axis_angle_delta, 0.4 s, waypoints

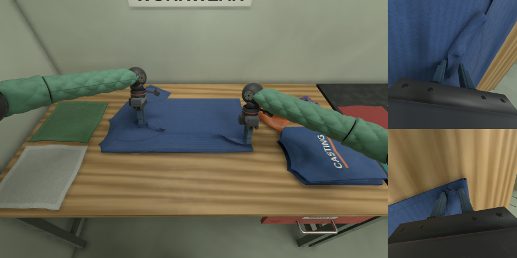R 674 -241 831, -42 0 -91, -91 0 42, 30. L 789 254 834, -42 0 -91, -91 0 42, 30. Base. Head 0 48. Camera 145 -1 1504, 66 0 -75, 0 -100 0

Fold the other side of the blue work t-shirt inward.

right position: 2.0 0.1 2.2; rotation: 0.00 -1.00 0.00 3.1; gripper: 4.0
left position: 2.4 0.0 2.5; rotation: 0.00 -1.00 0.00 3.1; gripper: 4.0
base: 0.0 0.0 0.0
